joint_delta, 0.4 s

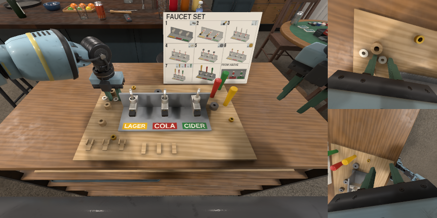R joints 152 66 -108 119 -70 97 -68, 405 -324 194, 0 0 -100, -86 -50 0, 40. L joints 123 33 -107 82 -82 78 -133, 582 211 25, 0 0 -100, 1 -100 0, 31. Torso joints 416. Base. Head 0 51. Camera 185 0 437, 63 0 -78, 0 -100 0

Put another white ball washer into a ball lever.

L503501501502501503501469
